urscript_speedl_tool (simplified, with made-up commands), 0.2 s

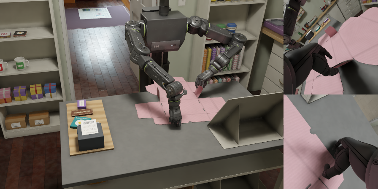R 188 956 1299, -18 88 44, 33 48 -81, 31, tips 13 9 91, 13 69 91, 5 37 63, -8 34 55, -18 33 50. L 374 900 1576, -10 99 -3, 94 10 33, 21, tips 13 -16 105, 12 -63 106, 6 -36 62, -8 -33 55, -18 -33 50. Base. Camera 975, 1 52 85, 100 -1 0

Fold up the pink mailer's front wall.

right: speedl(in_tool([0.000, 0.000, 0.000, 0.00, 0.00, 0.00]), a=5)
right: rq_move(155)
right: set_thumb([0.000, 0.000, 0.000])
right: set_index([0.000, 0.000, 0.000])
right: set_middle([0.000, 0.000, 0.000])
right: set_ring([0.000, 0.000, 0.000])
right: set_little([0.000, 0.000, 0.000])
left: speedl(in_tool([-0.002, 0.020, 0.040, 0.00, 0.00, 0.00]), a=5)
left: rq_move(193)
left: set_thumb([0.000, -0.019, -0.003])
left: set_index([0.003, 0.016, -0.002])
left: set_middle([0.000, 0.000, 0.000])
left: set_ring([0.000, 0.000, 0.000])
left: set_little([0.000, 0.000, 0.000])
set_base([0.000, 0.000, 0.00])
